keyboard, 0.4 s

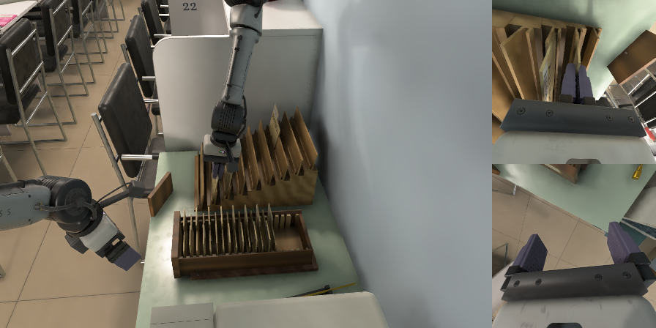R -243 582 496, 29 92 26, 66 0 -75, 94. L -70 666 830, -18 98 -1, -98 -18 -10, 3. Base. Camera 780, 1 61 79, 100 -1 0

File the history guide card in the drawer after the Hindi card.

L> d6 r54 s1 x3
